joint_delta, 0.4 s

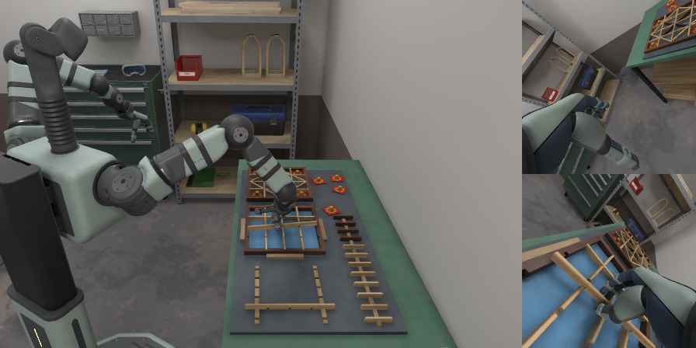R joints 123 31 -32 91 -48 -10 -57, 482 -410 48, -1 1 -100, 84 54 0, 16, tips 12 25 105, 20 53 105, 6 54 105, -8 34 53. L joints 161 24 27 124 35 -4 -6, 483 183 253, 0 0 -100, -100 0 0, 81, tips 13 10 103, 18 -89 104, 3 -89 105, -11 -90 102. Torso joints 710. Base. Camera -469 -877 834, 76 43 -48, 49 -87 1

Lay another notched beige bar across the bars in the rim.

R496505499486490482491501t500499500i500500500m500500500r500500502
